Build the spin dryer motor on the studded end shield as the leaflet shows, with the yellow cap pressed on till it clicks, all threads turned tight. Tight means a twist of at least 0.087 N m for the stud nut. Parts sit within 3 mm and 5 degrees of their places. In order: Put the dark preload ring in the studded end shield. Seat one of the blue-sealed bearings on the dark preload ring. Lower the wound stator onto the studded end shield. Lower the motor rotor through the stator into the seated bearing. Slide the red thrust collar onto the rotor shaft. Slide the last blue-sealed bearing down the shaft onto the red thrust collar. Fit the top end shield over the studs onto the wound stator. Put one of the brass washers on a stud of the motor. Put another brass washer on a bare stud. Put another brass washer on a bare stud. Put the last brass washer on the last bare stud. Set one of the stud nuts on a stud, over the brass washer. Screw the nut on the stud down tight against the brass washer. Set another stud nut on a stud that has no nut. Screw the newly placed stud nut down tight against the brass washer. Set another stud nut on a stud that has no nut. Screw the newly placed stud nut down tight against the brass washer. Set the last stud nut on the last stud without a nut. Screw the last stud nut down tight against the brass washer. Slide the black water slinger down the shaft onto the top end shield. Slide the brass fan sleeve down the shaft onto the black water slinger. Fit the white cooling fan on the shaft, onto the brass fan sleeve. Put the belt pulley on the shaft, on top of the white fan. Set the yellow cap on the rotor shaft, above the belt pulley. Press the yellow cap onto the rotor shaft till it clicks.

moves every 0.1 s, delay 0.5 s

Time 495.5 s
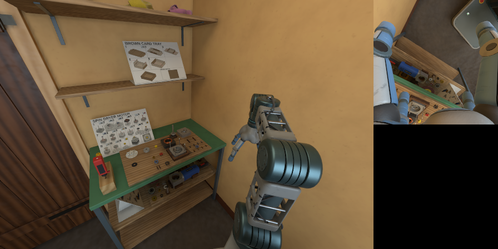C530 R572612374500600500407500463160t500407658i593500658m500593658r407500658e553556305

hold
B503500499
B512500496
B524500491
B535500487
B544499484
B552499481
B558499480
B562499479
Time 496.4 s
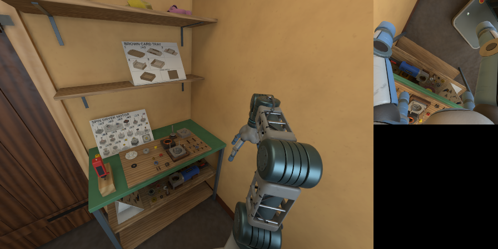C530 R572612374500600500407500463160t500407658i593500658m500593658r407500658e553556305

B563499478
R501500500 B562499478
B559499479
B554499481
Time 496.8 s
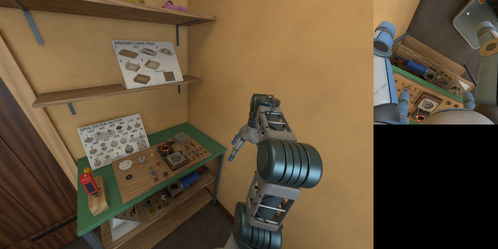C530 R572612374500600500407500463160t500407658i593500658m500593658r407500658e554556302

B546499484
B537499487
B527499491
B516500496
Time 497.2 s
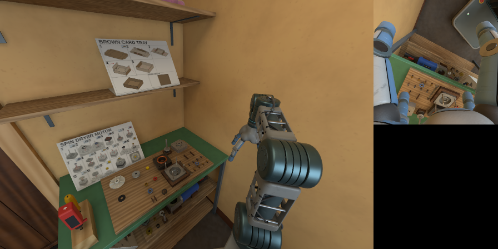C530 R572612374500600500407500463160t500407658i593500658m500593658r407500658e554556302

hold
R500499498
hold
hold
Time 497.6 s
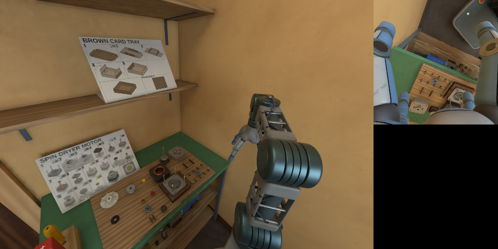C530 R572612374500600500407500463160t500407658i593500658m500593658r407500658e554556304

hold
Ri504500498r496500498
Ri513500493r487500493
Ri519500489r481500489
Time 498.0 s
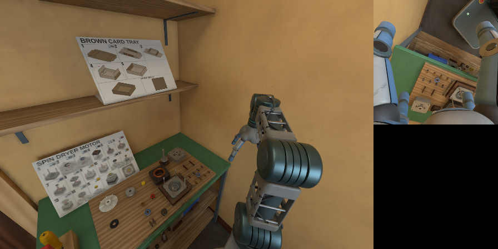C530 R572612374500600500407500463160t500407658i593500658m500593658r407500658e553556305

Ri521500488r479500488
Ri517500489r483500489
Ri511500492r489500492
Ri508500493r492500493
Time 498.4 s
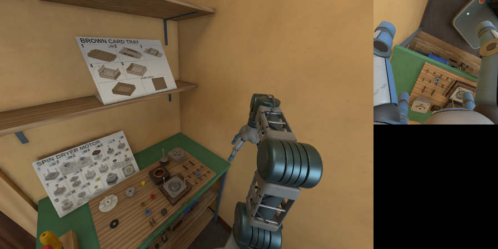C530 R572612374500600500407500463160t500407658i594500657m500593658r406500657e553556305

hold
R499500500t500503500m500497500
R490504496t500512500i502500498m500488500e504500492
R477509492r499500499e502500485
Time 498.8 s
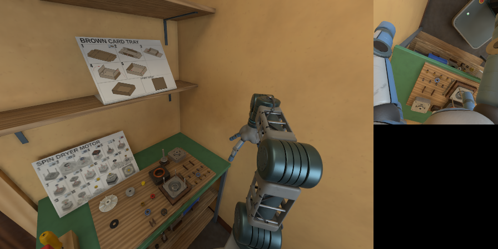C530 R572612374500600500407500463160t500407658i616500645m500593658r384500645e553556305

R465513487500499500500t500511500m500489500
R456516486t500511499m500490499
R452518484500499500500t500511500m500489500
R452518483500498501500t500511500m500489500
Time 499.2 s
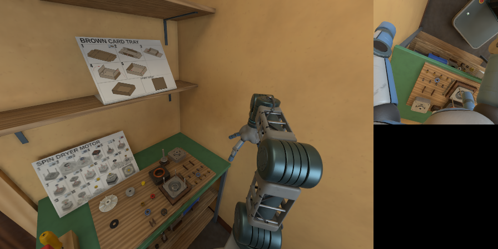C530 R571612374500600500407500463160t500409658i623500639m500592658r377500639e553556305

R452518483t500512500m500489500
R452518484t500512500m500489500
R452518484500499500500t500511500m500489500
R452518484499498500500t500512500m500489500
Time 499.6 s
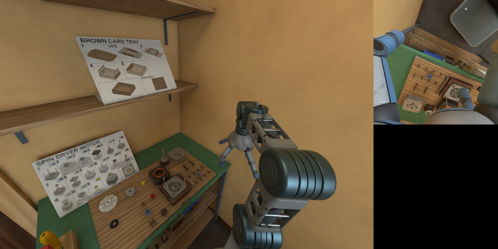C530 R555619369501600500408501462133t500425658i624500638m500577658r376500638e552556298

R452518484499498501500t500512500m500489500
R451518484t500512497m500488500
R451518483500498501500t500512486m500488497
R452519483t500511479m500488488
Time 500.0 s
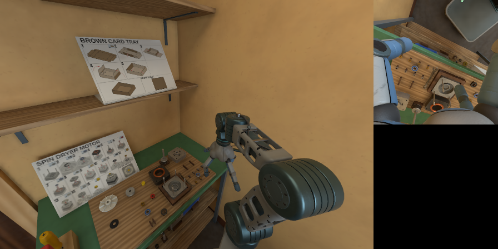C530 R534627362501600500408501461106t500439658i624500638m500564658r376500638e550557291

R452519484t500512474m500488480
R451518484499499501500t500511482m500487473
R451518484499498501500t500511490m500488479
R452519484500498501500t500503497m500489487
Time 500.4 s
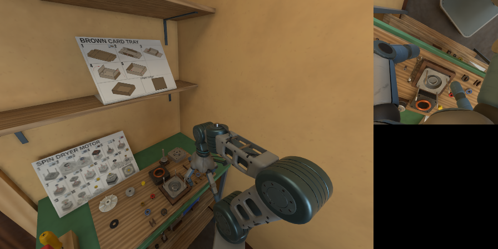C530 R516634355501600500409501459082t500452657i624500638m500553658r376500638e549559292

R455525485500498501500t500501499m500500499
R460531487t500508496i496500503m500492493r504500503e467493524
R470537490500499501500t500502499i499500500m500496497r500500501e469494526
R482540494t500506495i496500504m500487490r503500503e471497524
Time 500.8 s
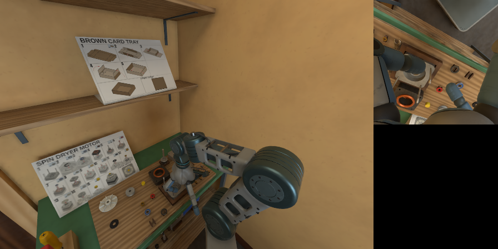C530 R492643347501600500410501457047t500469629i624500638m500535636r376500638e544559299

R491536497500499502500t500498502i502500498m500499502r498500499e477501518
R496527499t500499501e484503512
R499515500e492502507
R500505500e498501503
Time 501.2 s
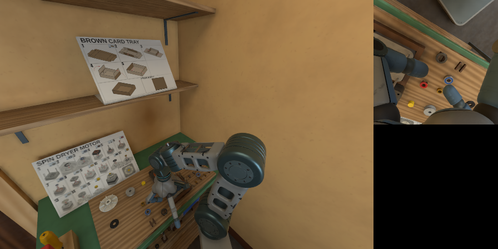C530 R474655341501600500411501455033t500475626i623500639m500528627r378500639e531556308

Re500501501
R500500501
R500501501
R500510500
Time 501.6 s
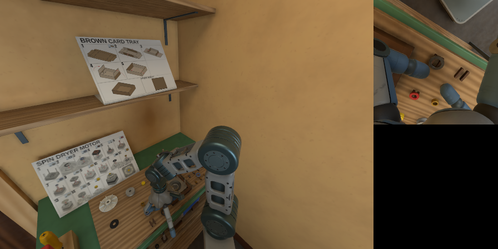C530 R470669340501600500411501454030t500475627i624500639m500524626r376500639e520556317

R501520499
R500523499500499500500e486506508
R501521499e489508508
R501513500500500500500e494506505
hold
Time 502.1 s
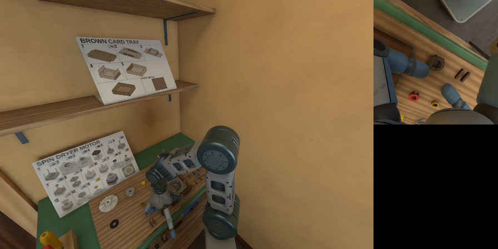C530 R470670340500600500411500454031t500474627i624500638m500525628r376500638e519556317

Rr499500499
hold
Rt500503500m500496500r500500499
Rt500505500m500495500r501500500
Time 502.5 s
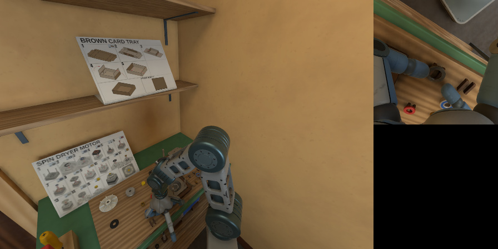C530 R470679340500600500412500453031t500474627i624500638m500525628r376500638e513559321

Rm500495500
Rt500505500m500495500
Rt500505500m500495500
Rt500501500m500499500
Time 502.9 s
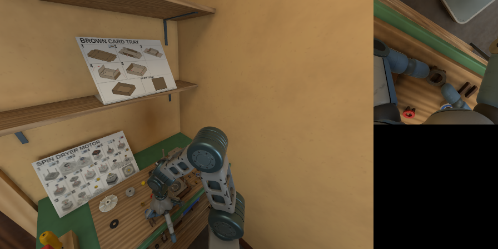C530 R470680340500600500411500454031t500474627i624500638m500525628r375500637e513559321

Rt500502498i499500501m500496497r500500501
Ri497500503m500496496r501500502
Rt500503497i495500504m500495496r503500503
Ri495500504r507500506
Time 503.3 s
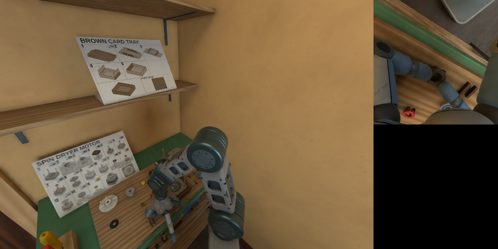C530 R470680340500600500411500454021t500480628i624500638m500520628r377500638e513559321

Ri496500504
R500494500t500504497i493500505m500494496r507500506
R501484499
R500473500i494500504m500493495r507500505
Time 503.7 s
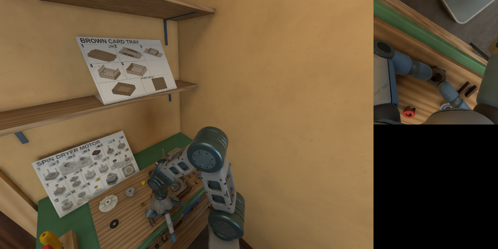C530 R470680340500600500411500454021t500480628i623500639m500520628r376500638e513559321

R500465501t500505497i493500505r507500505
R501458504i493500505m500492494r507500505
R502453507t500505496i493500505m500491493r507500505
R504454514499506500500i494500504m500491492r507500504
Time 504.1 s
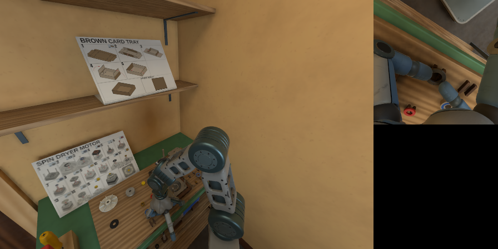C530 R470678340500600500411500454020t500480627i616500645m500519628r382500643e514559321

R507458521499514499500
R510470531500523499500
R513483538500532499500r505500503
R514497543500536500500r506500503
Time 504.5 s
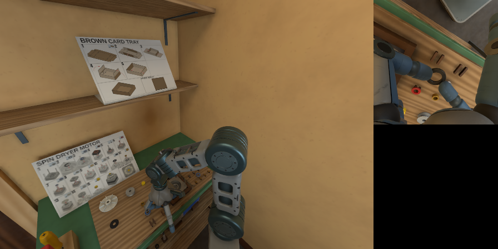C530 R471661341500600500411500454020t500480628i608500650m500520628r390500649e524556316

R514507543500536500500
R512520536500536500500
R509532528501536500500r503500501
R506538518501534499500
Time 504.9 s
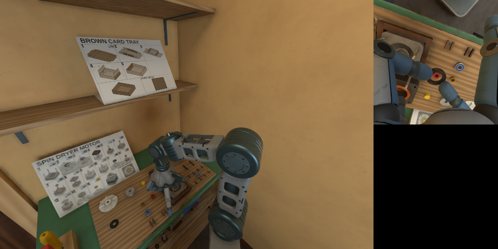C530 R474646351500600500403500478020t500480628i604500653m500520628r396500652e531556314

R504538510501531500500
R502533505501526500500
R501525502501519500500
R500514500501511500500
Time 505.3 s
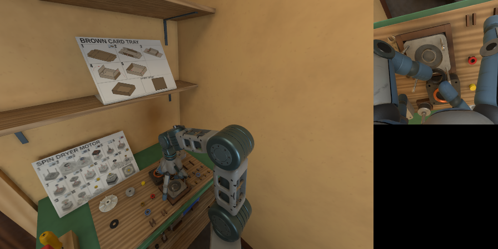C530 R480651368500600499405500532020t500480628i603500654m500520628r401500655e527557320

R500505499
hold
hold
R500508499
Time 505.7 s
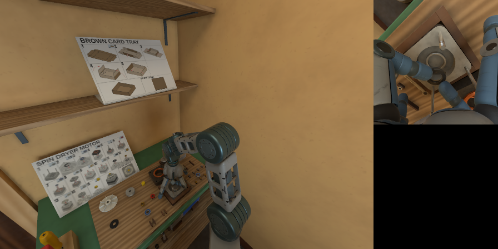C530 R481667372500600499428501569020t500480628i603500654m500520628r403500656e520559328

R500516499
R499517499
R500514499
R500508499
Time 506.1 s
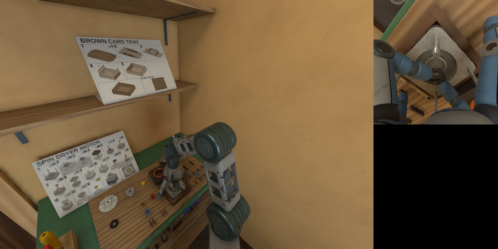C530 R482669372500600500432500574020t500480628i603500654m500520628r403500656e519559329

hold
hold
R500500500500500500500
hold
